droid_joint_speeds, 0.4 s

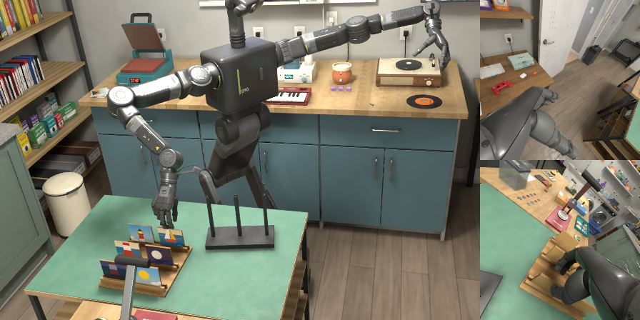R joints 51 96 -81 108 41 -53 92, 336 -579 135, 0 1 -100, 60 -80 0, 27, tips 15 26 124, 24 68 125, 6 68 125, -10 40 66, -21 39 59. L joints -67 124 64 14 145 -93 -4, 498 573 450, -1 -74 -67, -94 -21 25, 96, tips 15 12 123, 21 -106 124, 4 -106 125, -13 -107 122, -28 -104 102. Torso joints 388. Base. Camera 1719 -1150 1215, -73 46 -50, 58 81 -9

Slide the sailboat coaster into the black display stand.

[-0.12, -0.16, -0.12, -0.14, -0.24, 0.12, 0.22, 0.87, 0.000, 0.018, 0.000, 0.000, -0.023, 0.002, 0.000, -0.020, 0.000, 0.000, 0.000, 0.000, 0.000, 0.000, 0.000, 0.00, 0.00, 0.00, 0.00, 0.00, 0.00, 0.00, 0.00, 0.000, 0.000, 0.000, 0.000, 0.000, 0.000, 0.000, 0.000, 0.000, 0.000, 0.000, 0.000, 0.000, 0.000, 0.000, 0.000, 0.000, 0.000, 0.000]
